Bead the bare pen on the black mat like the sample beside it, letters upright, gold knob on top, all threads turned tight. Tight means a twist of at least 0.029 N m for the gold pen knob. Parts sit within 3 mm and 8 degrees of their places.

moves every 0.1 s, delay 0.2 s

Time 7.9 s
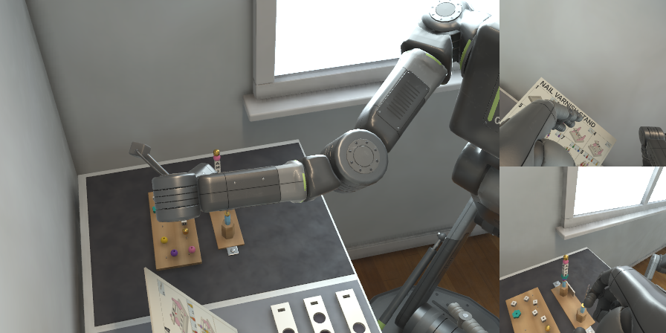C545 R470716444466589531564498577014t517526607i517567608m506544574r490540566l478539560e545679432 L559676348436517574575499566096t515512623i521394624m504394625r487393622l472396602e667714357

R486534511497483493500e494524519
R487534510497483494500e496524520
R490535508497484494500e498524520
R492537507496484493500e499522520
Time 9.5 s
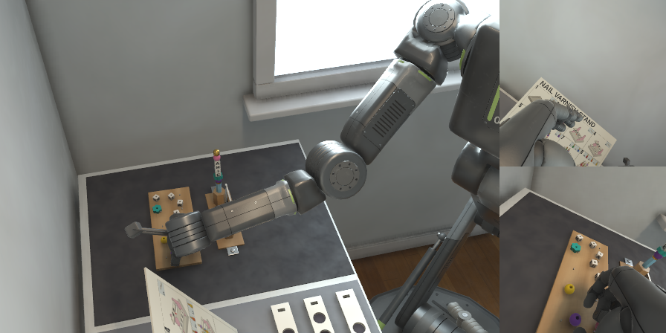C545 R460767450483599500498500600014t517526607i517567608m506544574r490540566l478539560e542705453 L559676348436517574575499566096t515512623i521394624m504394625r487393622l472396602e667713357

hold
R501499501
R500500502
R499502503
R499506503500500501500
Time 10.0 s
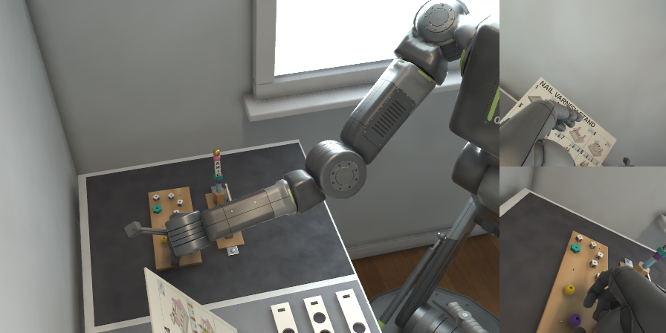C545 R460766451483599500498500600014t517526607i517567608m506544574r490540566l478539560e542705453 L559676348436517574576499566096t515512623i521394624m504394625r487393622l472396602e667713357

R500509502
R501509501
R500506501
R500503500
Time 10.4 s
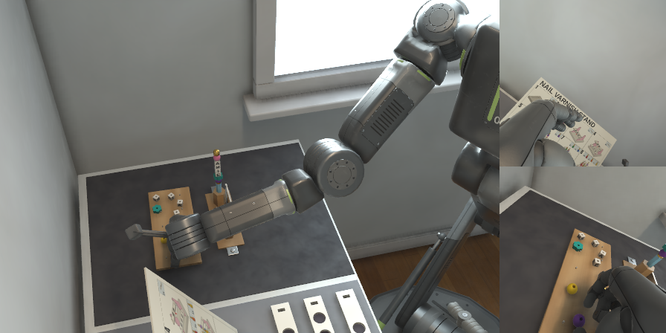C545 R460770451482598500498500600014t517526607i517567608m506544574r490540566l478539560e541705454 L559676348436517574575499566096t515512623i521394624m504394625r487393622l472396602e667713357

hold
R501499501
hold
hold
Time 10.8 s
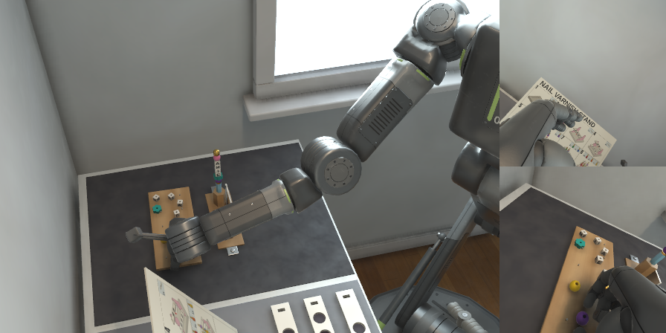C545 R460771451482598500498500600014t517526607i517567608m506544574r490540566l478539560e540704454 L559676348436517574575499566096t515512623i521394624m504394625r487393622l472396602e667713357

hold
hold
R501499500
R501498500
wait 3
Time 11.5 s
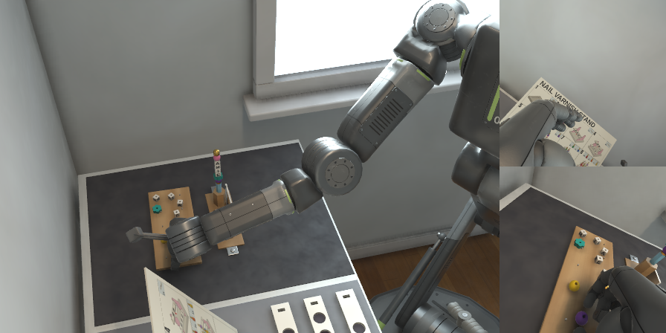C545 R460771451482598500498500600014t517526607i517567608m506544574r490540566l478539560e540704454 L559676348436517574575499566096t515512623i521394624m504394625r487393622l472396602e667713357

Rt501505500i501495500
hold
R500499500i500495500
Ri500495500
Rt500501500i500495500
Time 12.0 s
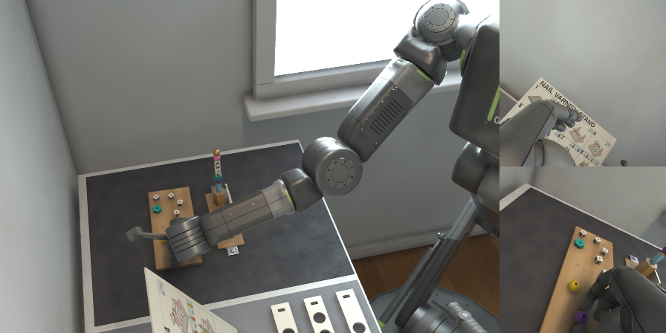C545 R460771451482598500498500600008t518530607i518563608m506544574r490540566l478539560e541704454 L559676348436517574575499566096t515512623i521394624m504394625r487393622l472396602e667713357

Rt500502500i501495500
Ri500499500
R501499501t500501499i500499499m500500499r500500499l501500499
Rt500502498i500498498m500500497r500500497l501500497
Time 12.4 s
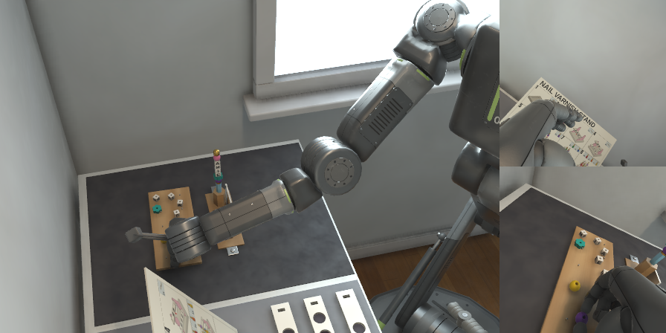C545 R460771451482598500498500600004t518532607i518559608m506544574r490540566l478539560e540704454 L559676348436517574575499566096t515512623i521394624m504394625r487393622l472396602e667713357

Ri501496498
R501496501t500503499m500500497r500500497l500500497
R501490501m500500497r500500497
R501482500t500502499m500500497l500501498
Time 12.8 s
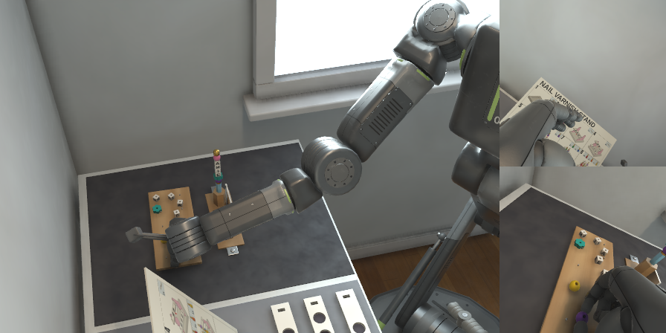C545 R460771451482598500498500600003t518533606i518559608m506544571r490540563l479539557e540704454 L559676348436517574575499566096t515512623i521394624m504394625r487393622l472396602e667713357

R501475500m500500497r500501498l500501498
R501467500
R501461501
R502455502
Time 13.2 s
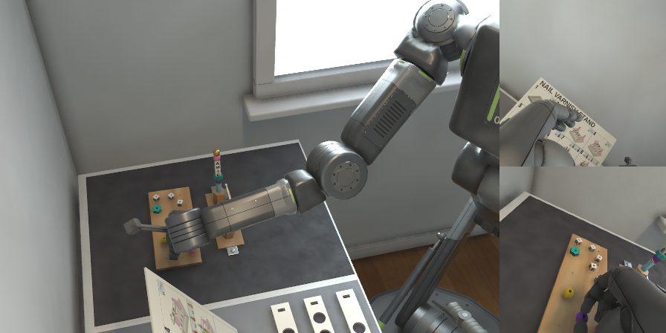C545 R460763451482598500498500600003t518533606i519559608m506544567r490541560l479540554e543705452 L559676348436517574576499566096t515512623i521394624m504394625r487393622l472396602e667713357

R503451503e503500497
R507450504e501502501
R512451506e501505504
R519455511500499499500e505508504
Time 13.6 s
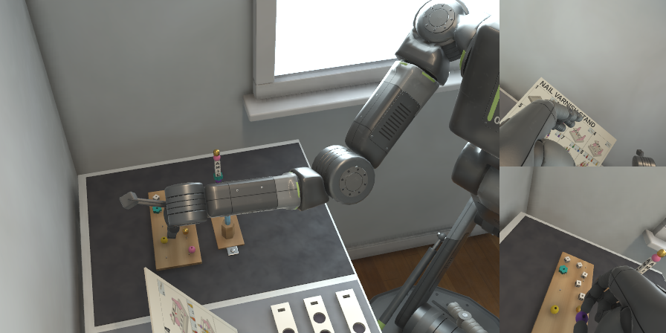C545 R461744452482598500498500600003t518533606i519559608m506544567r490541560l478540554e545705450 L559676348436517574576499566096t515512623i521394624m504394625r487393622l472396602e667714357

R526460515e509513506
R533470518e514517508
R537482520e522519504
R538492521e528517498
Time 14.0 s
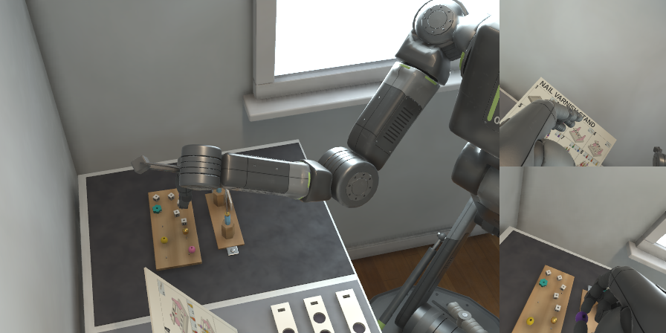C545 R469727456483598499497500600003t518533606i519559608m506544567r490541560l478540554e548709452 L559676348436517574576499566096t515512623i521394624m504394625r487393622l472396602e667714357

R535498519e529515496
R530502517e525513499
R523507514e520512504
R515510509e514510506
